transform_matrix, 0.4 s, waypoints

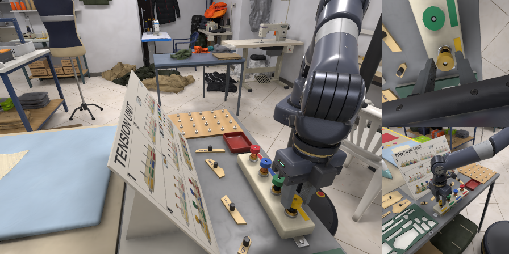R 663 143 75, -1 0 -100, -83 56 0, 33. Base. Camera 1023 185 419, -64 -58 -50, -66 75 -2
matrix: -0.561 -0.828 -0.007 0.663 -0.828 0.561 -0.002 0.143 0.006 0.005 -1.000 0.075; gripper: 0.033
base: 0.000 0.000 0.000

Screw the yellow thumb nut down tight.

matrix: 0.291 -0.957 -0.010 0.663 -0.957 -0.291 -0.002 0.143 -0.001 0.010 -1.000 0.076
